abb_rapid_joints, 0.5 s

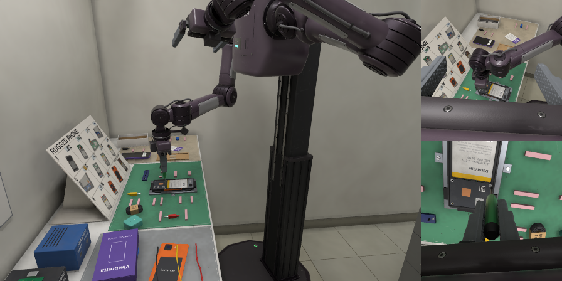R joints 8 -7 -34 79 43 -89 -9, 439 -22 108, 0 0 -100, -2 100 0, 14. L joints -24 71 49 136 -63 43 -119, 353 175 557, 15 -88 -45, -99 -11 -13, 110. Torso joints 934. Base. Camera 566 939 562, -30 -89 -34, -95 32 0
T_ROB_R: MoveAbsJ [8.0,-6.8,-34.4,79.1,42.6,-88.6,-8.7], vmax, fine, tool0;
T_ROB_R: g_MoveTo 14.0;
T_ROB_L: MoveAbsJ [-23.5,71.3,49.3,135.7,-62.5,43.3,-119.2], vmax, fine, tool0;
T_ROB_L: g_MoveTo 110.0;
Set_torso [934.4];
Set_base [0.0,0.0,0.0];

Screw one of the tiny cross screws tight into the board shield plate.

T_ROB_R: MoveAbsJ [6.6,-3.9,-31.5,82.6,14.2,-90.2,-40.2], vmax, fine, tool0;
T_ROB_R: g_MoveTo 0.1;
T_ROB_L: MoveAbsJ [-23.5,71.2,49.3,135.7,-62.6,43.3,-119.3], vmax, fine, tool0;
Set_base [0.0,-0.1,0.0];
